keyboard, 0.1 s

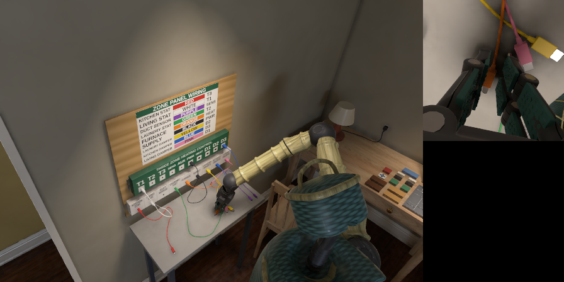R 113 1287 1021, -17 98 11, 83 20 -53, 19. Camera 1332, 3 63 78, 100 -5 0

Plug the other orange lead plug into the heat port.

> d1
